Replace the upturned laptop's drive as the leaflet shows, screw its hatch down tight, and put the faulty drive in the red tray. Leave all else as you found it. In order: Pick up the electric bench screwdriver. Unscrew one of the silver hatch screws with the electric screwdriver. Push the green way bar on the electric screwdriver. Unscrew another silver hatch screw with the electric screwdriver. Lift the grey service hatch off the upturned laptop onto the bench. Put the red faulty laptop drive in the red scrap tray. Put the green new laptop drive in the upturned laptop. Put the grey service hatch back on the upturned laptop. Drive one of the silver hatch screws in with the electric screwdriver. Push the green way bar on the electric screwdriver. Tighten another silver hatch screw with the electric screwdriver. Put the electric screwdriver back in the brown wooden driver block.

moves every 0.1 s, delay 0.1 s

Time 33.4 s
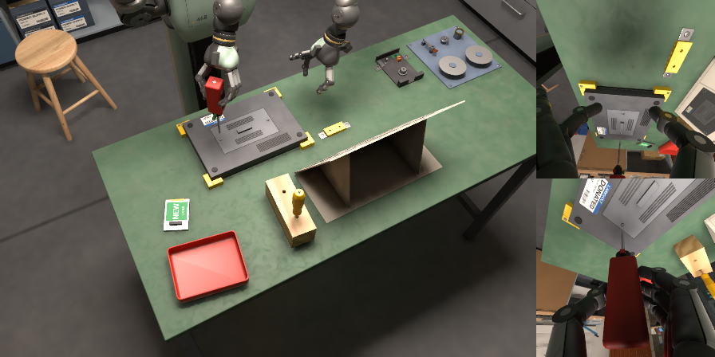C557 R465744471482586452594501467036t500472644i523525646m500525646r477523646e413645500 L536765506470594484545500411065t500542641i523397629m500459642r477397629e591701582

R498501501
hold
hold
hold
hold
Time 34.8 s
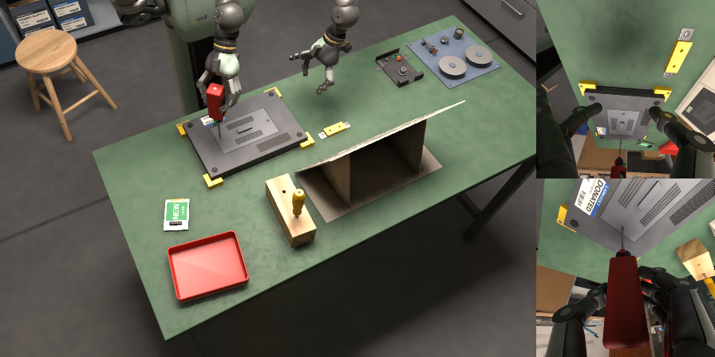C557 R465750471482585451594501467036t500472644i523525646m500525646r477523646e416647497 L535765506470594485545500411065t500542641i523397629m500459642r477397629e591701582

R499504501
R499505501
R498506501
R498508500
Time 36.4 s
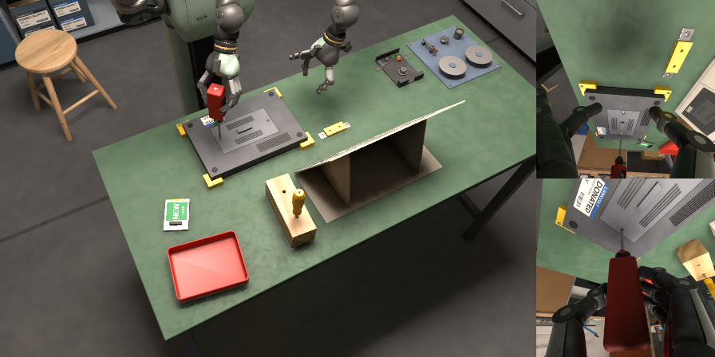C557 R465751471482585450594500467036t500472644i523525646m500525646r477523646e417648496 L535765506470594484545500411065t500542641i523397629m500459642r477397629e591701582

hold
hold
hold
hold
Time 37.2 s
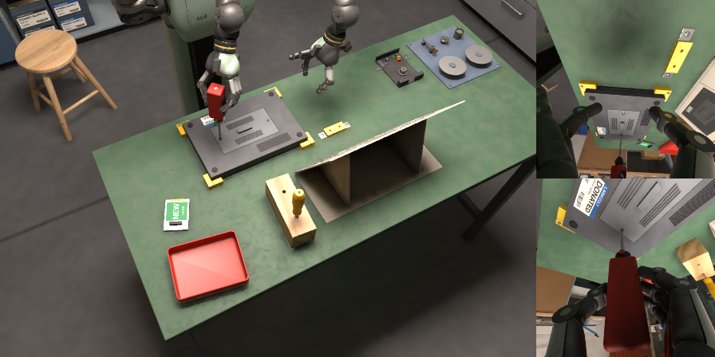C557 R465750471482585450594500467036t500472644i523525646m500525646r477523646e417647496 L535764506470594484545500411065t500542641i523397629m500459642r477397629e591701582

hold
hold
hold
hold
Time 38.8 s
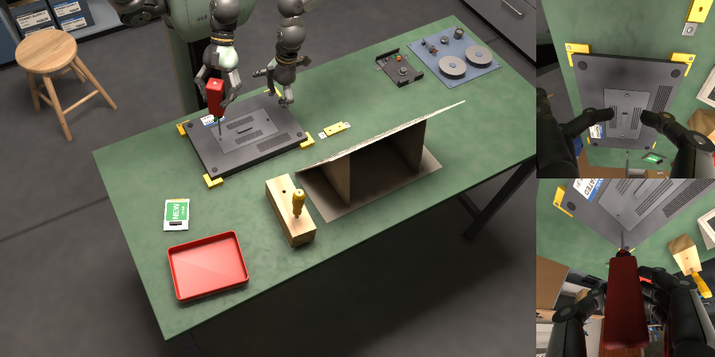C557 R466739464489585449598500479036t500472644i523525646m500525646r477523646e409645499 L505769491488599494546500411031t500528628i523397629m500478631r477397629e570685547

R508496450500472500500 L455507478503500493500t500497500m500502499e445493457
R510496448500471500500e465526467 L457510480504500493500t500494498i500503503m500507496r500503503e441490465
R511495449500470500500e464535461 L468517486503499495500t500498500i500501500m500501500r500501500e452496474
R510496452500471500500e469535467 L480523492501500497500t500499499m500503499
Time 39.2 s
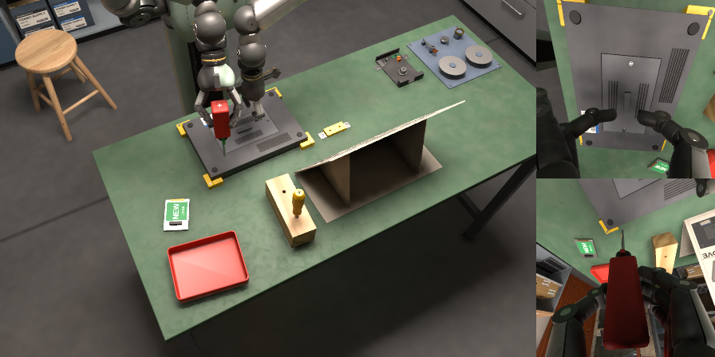C557 R470738442510586450598500521036t500472644i523525646m500525646r477523646e394651490 L486773481498600500546500411022t500523628i523398630m500483629r477398630e544679529

R510495456499474499500 L492521497t500499501i500499499m500497502r500499499
R509496463499478499500 L499515501i500496496r500496496
R507495474499484500500 L502507502i500496496r500496496
R505496484499489500500 L501502503i500496496r500496496
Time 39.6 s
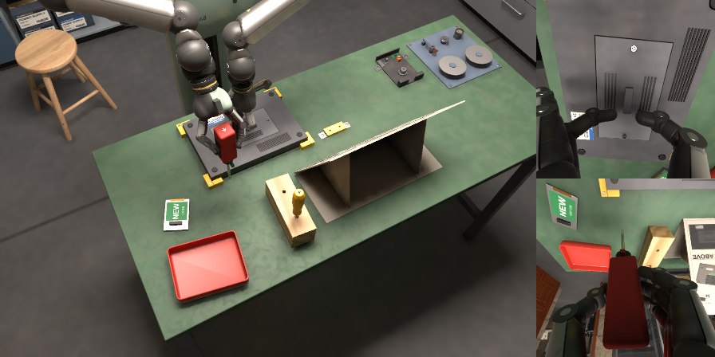C557 R474736422529586457583500556036t500472644i523525646m500525646r477523646e383664478 L483781479500600500546500411023t500522629i523400632m500481630r477400632e537683523

R502497493
hold
hold
L501500501
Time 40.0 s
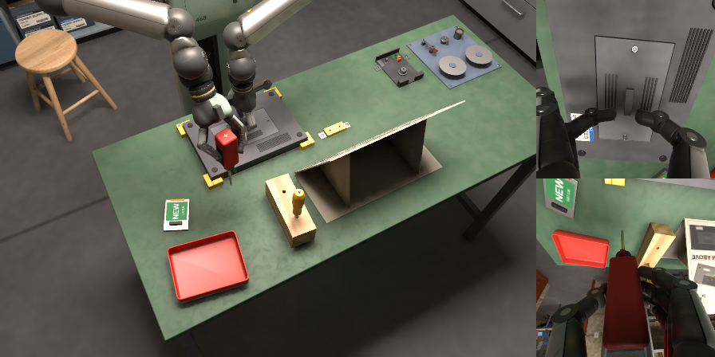C557 R474736420531585458580500559036t500472644i523525646m500525646r477523646e382665478 L482781480500600500546500411023t500521629i523400632m500480631r477400632e537683523

hold
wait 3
R501498502
R502498503 L502499502
L502499503
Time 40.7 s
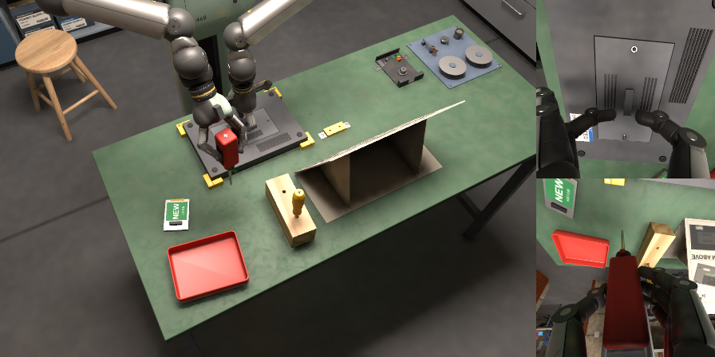C557 R475736420531585458581500559036t500472644i523525646m500525646r477523646e382665478 L483781480500600500546500411023t500521629i523400632m500480631r477400632e537683523

R502498503
hold
R500498502
L500500501
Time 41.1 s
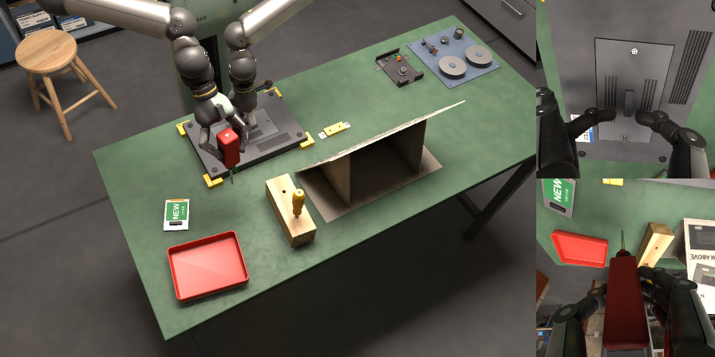C557 R475736420531585458581500559036t500472644i523525646m500525646r477523646e383665478 L483781480500600500546500411023t500521629i523400632m500480631r477400632e538683523

L500504499
L500510497
L499515497
L499517499
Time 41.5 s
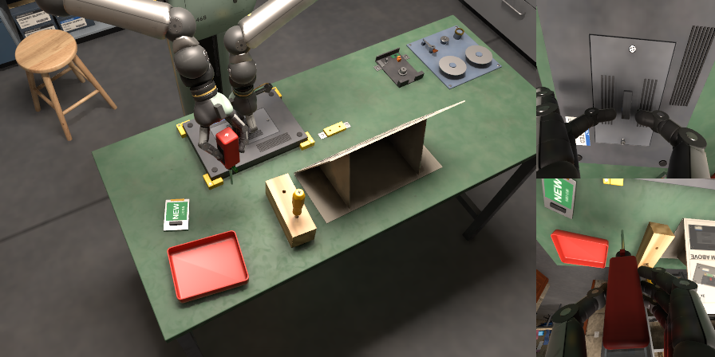C557 R475736420531585458581500559036t500472644i523525646m500525646r477523646e383665478 L483784479500600500546500411023t500521629i523400632m500480631r477400632e537684522

L500514501
L501509501
L500505502
L500501502
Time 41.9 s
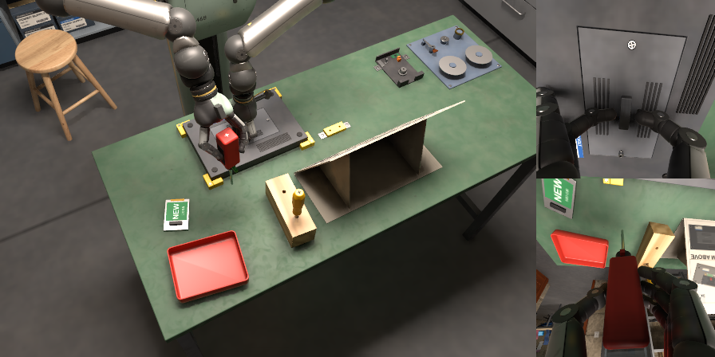C557 R475736420531585458581500559036t500472644i523525646m500525646r477523646e383665478 L483790478500600500546500411023t500521629i523400632m500480631r477400632e537688520

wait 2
Lt500497500i500497497m500503500r500497497
Lt500495500m500505500
hold
Lt500496500m500505500
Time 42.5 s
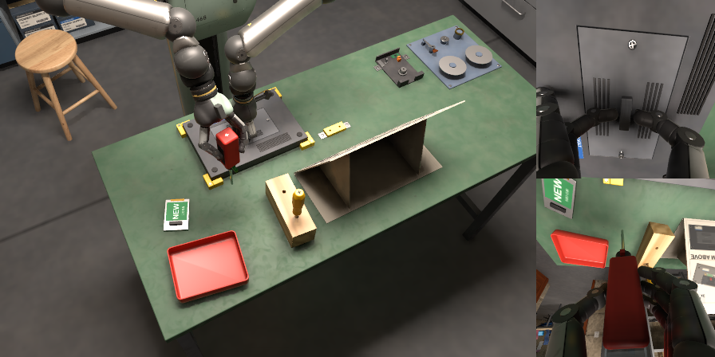C557 R475736420531585458581500559036t500472644i523525646m500525646r477523646e383665478 L483790478500600500546500411017t500519629i523400632m500483631r477400632e537688520

Lt500497500i500497497m500505500r500497497
Lt500497500m500505500
Lt500497500m500499500
Lt500498498i500498498m500506496r500498498
Lt500493495i500501500m500514491r500501500
Lt500489492i500504503m500521486r500503503
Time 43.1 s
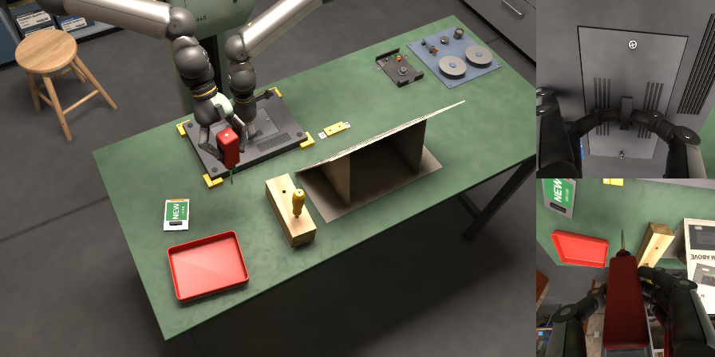C557 R475736420531585458581500559036t500472644i523525646m500525646r477523646e383665478 L483790478500600500546500411011t500515629i523401632m500486631r477401632e537688520

Li500506505r500506504
L501497501t500488493i500506505m500520487r500507505
L501494500i500506505
L501488500i500506504r500507504
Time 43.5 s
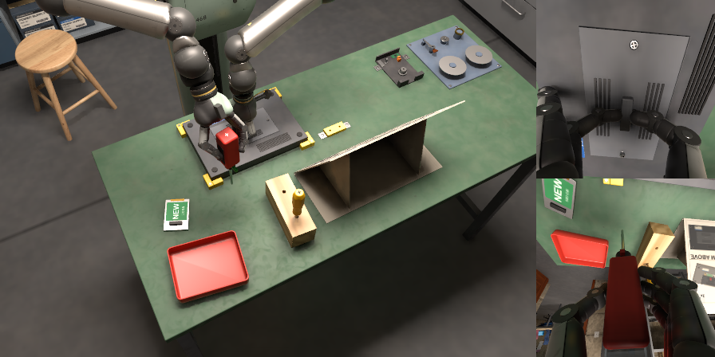C557 R475736420531585458581500559036t500472644i523525646m500525646r477523646e383665478 L483790479500600501546501411008t500514628i523405635m500488630r477405635e537688520

L502480502499501499500r500507504
L505471505499504500500r500507504
L512471510499510500500r500507504
L526482519500519500500i500497498r500507504e521481520
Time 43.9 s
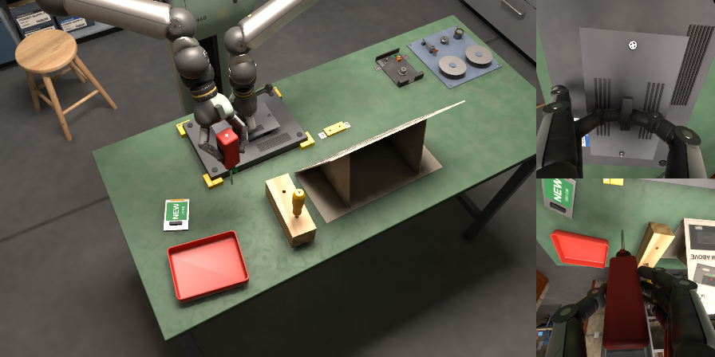C557 R475736420531585458581500559036t500472644i523525646m500525646r477523646e383665478 L484782479500600500543500410008t500514628i523414642m500488630r477413640e538683523

Re501504496 L537494526500527500500r500507503
L542500529500531500500
L542503529500531500500
L541503529500531500500
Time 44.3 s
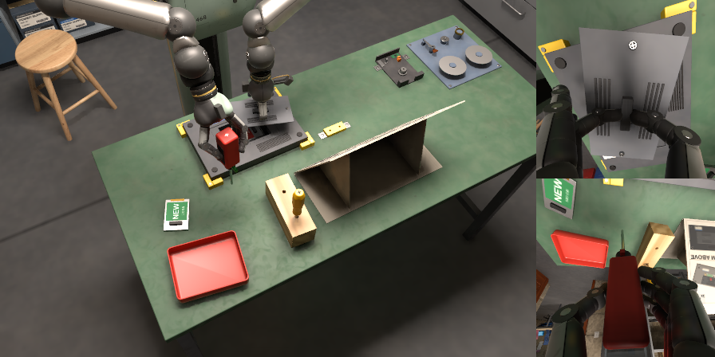C557 R475736420531585458581500559036t500472644i523525646m500525646r477523646e383666477 L498778488500600500508499400008t500514628i523415642m500488630r477421644e550677534

L541503529500531500500
L541503529500531500500e528496533
L542503529500531500500e526496535
L541503529500531500500e524499536
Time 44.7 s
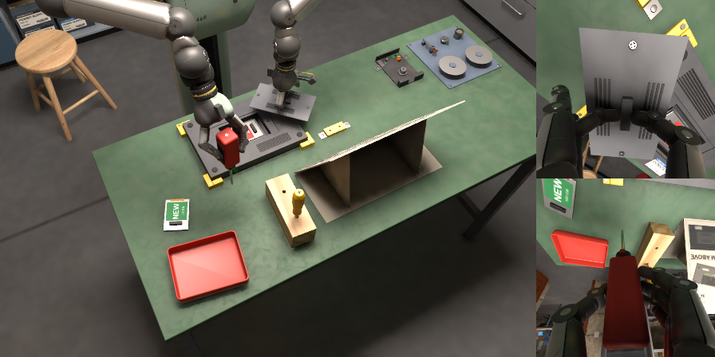C557 R475736420531585458581500559036t500472644i523525646m500525646r477523646e382666477 L516780500500600499462499407008t500514628i523414642m500488630r477422645e564675548

L541503529500532500500
L540503528500531499500e525509537
L536507525500528499500e525518531
L528517520501522499500e521523519
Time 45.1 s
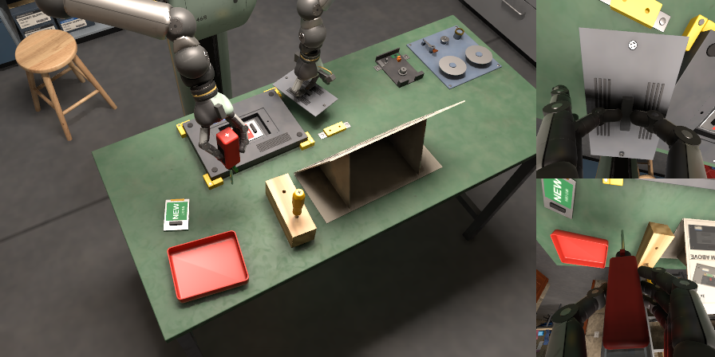C557 R475736420531585458581500559036t500472644i523525646m500525646r477523646e383666477 L534781512500600499425499434008t500514628i523414642m500488630r477422645e576676565

L519523514501514499500e517526509
L509521506500507500500e511523501
L501514501
L499506501
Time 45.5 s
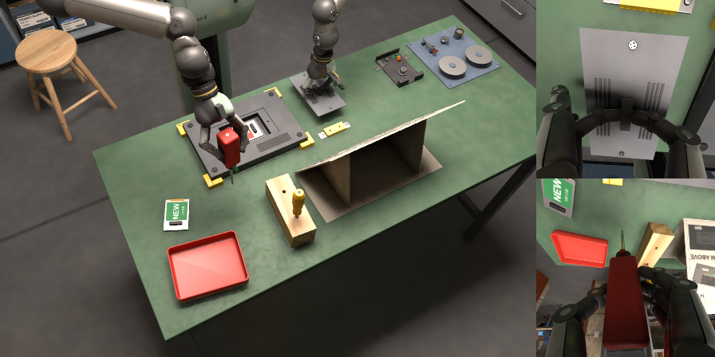C557 R475736420531585458581500559036t500472644i523525646m500525646r477523646e383666477 L543790518500600500411500454008t500514628i523414642m500488630r477422645e583687571

hold
hold
hold
hold
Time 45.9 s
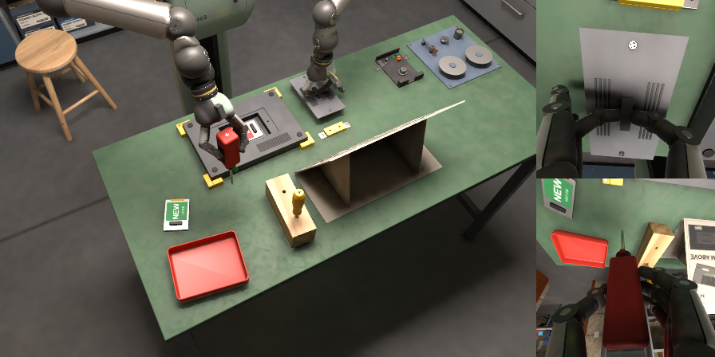C557 R475736420531585458581500559036t500472644i523525646m500525646r477523646e383666477 L543792518500600500411500454008t500514628i523414642m500488630r477422645e584688570

hold
L498499500
hold
hold
hold
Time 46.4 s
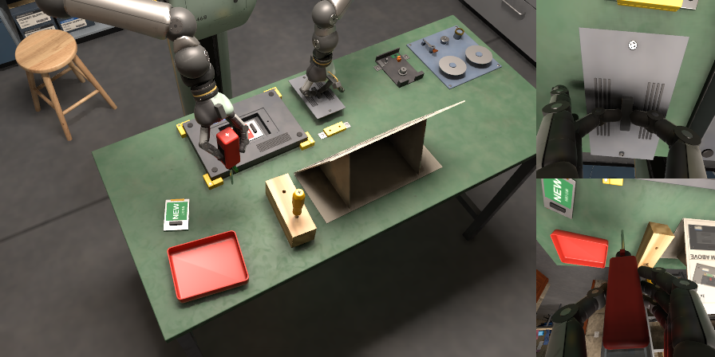C557 R475736420531585458581500559036t500472644i523525646m500525646r477523646e383666477 L542792518500600500411500454008t500514628i523414642m500488630r477422645e584688570

Li500495497r500491495
Lr500487493
Li500495497r500487493
Li500495496r500487492
Li500495496r500488492
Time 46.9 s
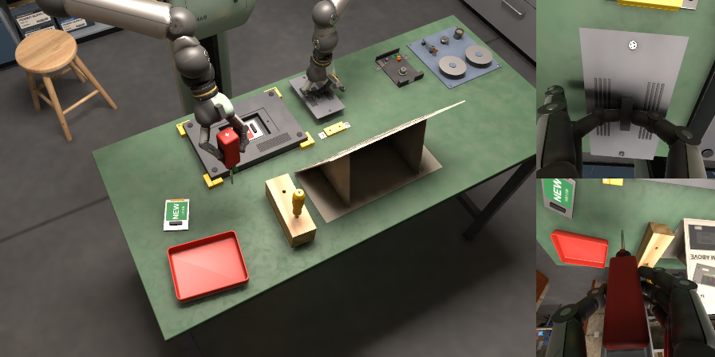C557 R475736420531585458581500559036t500472644i523525646m500525646r477523646e383666477 L542792518500600500411500454008t500514628i523410639m500488630r477410638e584688570

Li500494496r500490492
Li500491493r500493494
Li500491493
hold
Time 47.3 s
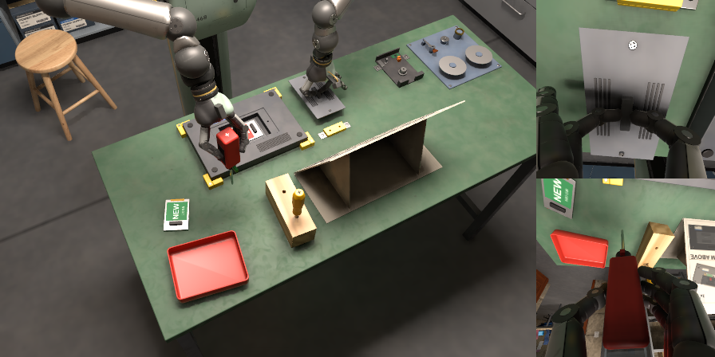C557 R475736420531585458581500559036t500472644i523525646m500525646r477523646e383666477 L542792518500600500411500454008t500514628i523402634m500488630r477398630e584688570

hold
L500506501501500498500
L500513501501500497500
L500515501501500497500
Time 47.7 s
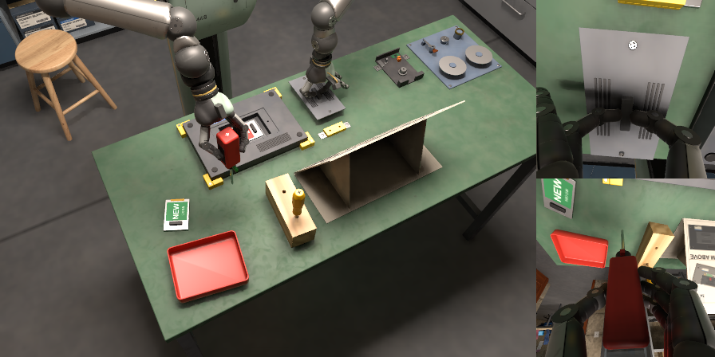C557 R475736420531585458581500559036t500472644i523525646m500525646r477523646e383666477 L543794518502600501411502454008t500514628i523398630m500488630r477397629e583688569

L500513501
L500510501
L499506501
L499503501
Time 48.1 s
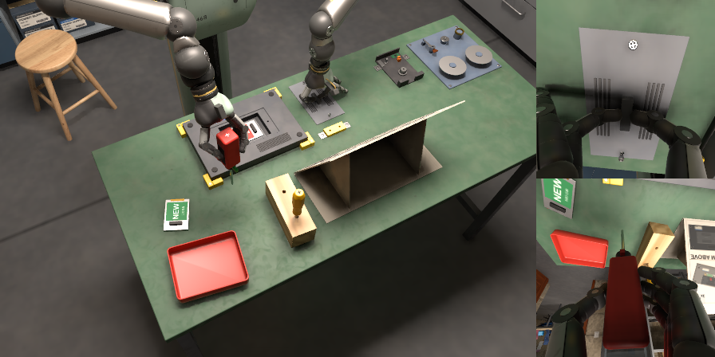C557 R475736420531585458581500559036t500472644i523525646m500525646r477523646e383666477 L543799518504600502411504454008t500514628i523398630m500488630r477397629e583691565

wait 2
Lt500491495i500497497m500516491
Lt500497498i500499499m500506497
Lt500501500i500501500m500501500
Lm500500501
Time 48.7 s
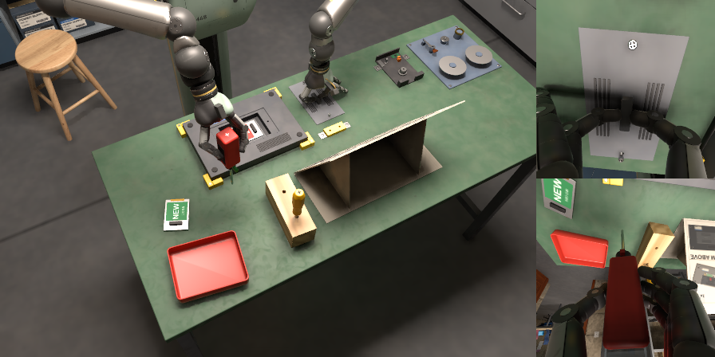C557 R475736420531585458581500559036t500472644i523525646m500525646r477523646e383666477 L543799518504600501411504454009t500514627i523398630m500488630r477397629e583691564

Lt500502501m500499501
Lt500502501
Lt500504501m500497501
Lt500506501i500495496m500495501
Lt500507501m500494501
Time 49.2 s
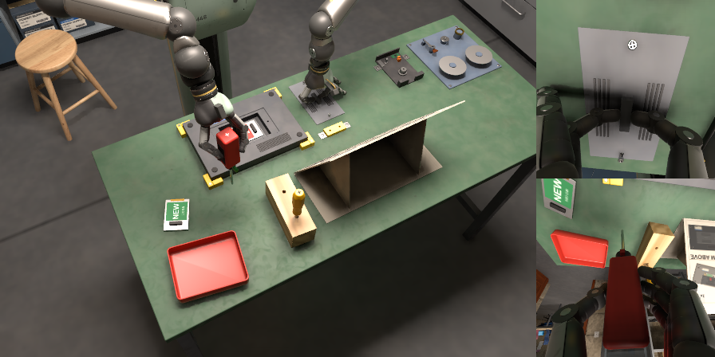C557 R475736420531585458581500559036t500472644i523525646m500525646r477523646e383666477 L543799518504600501411504454011t500516626i523403634m500487629r477397629e583691564

Lt500506502
L500500501t500506502m500495502
L500494502t500505503
L499486501m500497502
